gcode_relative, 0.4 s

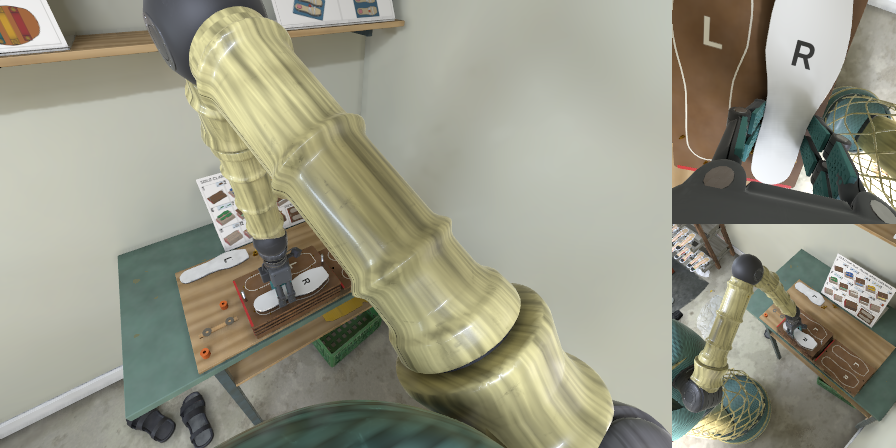R 639 -100 112, -1 0 -100, -100 -7 1, 57. Base. Camera 126 -36 844, 67 -32 -68, -43 -90 0

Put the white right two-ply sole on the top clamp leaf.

G91 G1 X0.5 Y-0.6 Z-11.1 A0.0 B0.2 C0.0 S74.3
